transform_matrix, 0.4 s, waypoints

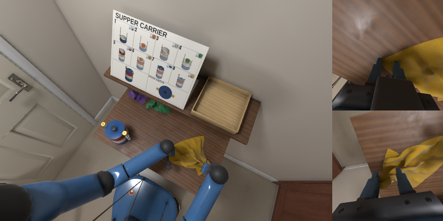R 450 -240 112, 14 0 -99, 0 100 0, 41. L 432 5 14, -1 0 -100, 45 -89 -1, 29. Base. Camera 293 -51 1037, 36 17 -92, 47 -88 2
right matrix: -0.990 -0.003 0.138 0.450 -0.003 1.000 0.000 -0.240 -0.138 0.000 -0.990 0.112; gripper: 0.041
left matrix: 0.895 0.447 -0.008 0.432 0.447 -0.895 0.005 0.005 -0.005 -0.008 -1.000 0.014; gripper: 0.029
base: 0.000 0.000 0.000

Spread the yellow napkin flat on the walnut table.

right matrix: -0.991 -0.004 0.137 0.450 -0.003 1.000 0.002 -0.240 -0.137 0.002 -0.991 0.112
left matrix: 0.895 0.447 -0.007 0.432 0.447 -0.895 0.004 0.006 -0.004 -0.007 -1.000 0.009
